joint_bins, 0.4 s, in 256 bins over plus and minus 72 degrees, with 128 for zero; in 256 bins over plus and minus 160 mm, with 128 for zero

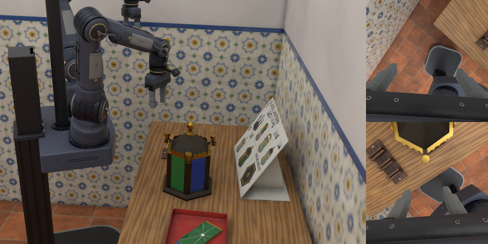R joints -65 3 -47 118 -18 67 76, 328 -174 325, 0 0 -100, -77 -64 0, 58. L joints -7 -5 -10 87 -21 96 7, 341 349 471, 0 0 -100, 22 -98 0, 110. Torso joints 577. Camera -126 -1804 1040, 30 86 -43, 95 -31 4

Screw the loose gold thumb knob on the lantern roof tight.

127 126 131 129 128 130 112 135 128 128 128 128 128 128 128 255 128
